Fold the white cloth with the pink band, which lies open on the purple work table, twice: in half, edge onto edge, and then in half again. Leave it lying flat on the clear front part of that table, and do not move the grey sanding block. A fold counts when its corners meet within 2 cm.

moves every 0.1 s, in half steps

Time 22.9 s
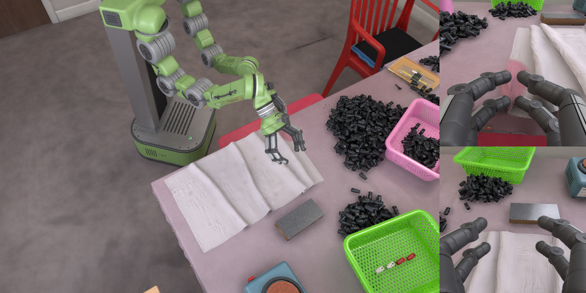C557 R560728390550557435420500440062t518461647i518539646m482539646r482461646e485741469 L563764453549537421415501448005t518512645i518490644m482490645r482510645e495776561

Lt500498501i500500502m500501502r500499502
L496502500i500498504m500495503r500505503
L496502500t500497501i500502501
Lt500496501i500505501
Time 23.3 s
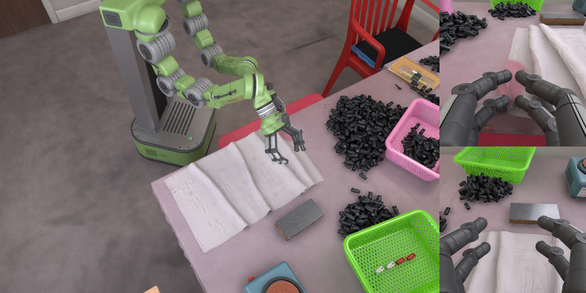C557 R560728390550557435420500440062t518461647i518539646m482539646r482461646e485741469 L562764453549537421415501448002t518509646i518492647m482489646r482511646e495776561

R502502502 Lt500496501i500505500
R518518500496498496500 L498502500t500495500i500506500m500498500
R536538496490496492500 L498500502t500494499i500507499
R548550495488496490500 L500496502t500494499i500506498m500502500r500499500
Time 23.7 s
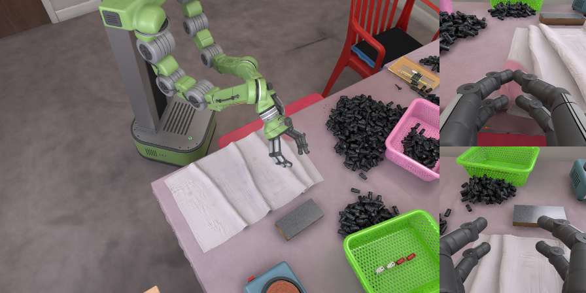C557 R565733389552553433421500438062t518461647i518539646m482539646r482461646e485745470 L562764453548537421415501448000t518506648i518494648m482487646r482512646e495775560

R548552495488496490500 L500492502t500488494i500518491m500516494r500485494
R548548495488496490500 L504484502t500476486i500534478m500532483r500469483
R546550495488494490500 L508474504t500466475i500546460m500541469r500459469
R546548493488494490500 L512470506t500466474i500548458m500541467r500459467
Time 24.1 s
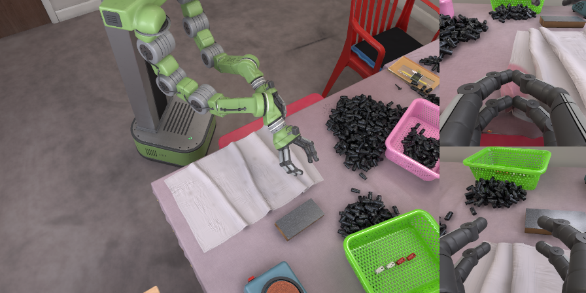C557 R575744387558544431423500436062t518461647i518539646m482539646r482461646e486753472 L563761453548537421415501448000t518504646i518495648m482495644r482504644e496774560

R546550493488496490500 L516470506t500467475m500541468r500459468
R548550493488496490500 L522480510498492498500m500538470r500462470
R544546495488496490500 L528490514496484498500
R526528498 L530498516496478496500
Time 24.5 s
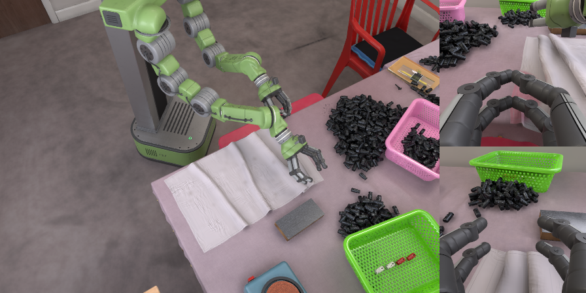C557 R585754385562535430425500434062t518461647i518539646m482539646r482461646e488758472 L569757455554535424418501442000t518503646i518495648m482495644r482504644e497773559

R508508502496498496500 L530496516496478496500t500473481i500540468m500532477r500468477
L516498512t500479486i500532477m500524484r500476485
Lt500486491i500524485m500515491r500485491
L500498502t500493495i500514492m500506497r500495497
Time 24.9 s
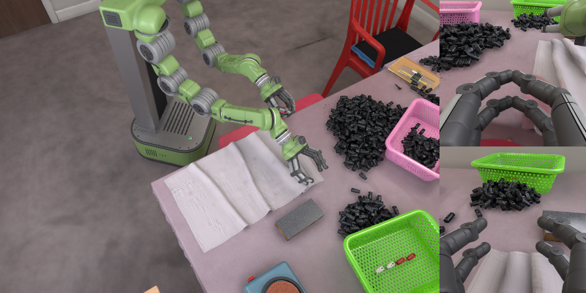C557 R585754385563534430425500433062t518461647i518539646m482539646r482461646e488759473 L572757457560534428423501436000t518505646i518495647m482494644r482505644e497773558

Lt500500499i500503498m500497501r500504501e506522490
Lm500497501r500504501
Li500503498
R498496500 Lt500498498m500499500r500501500
Lm500501500r500499500
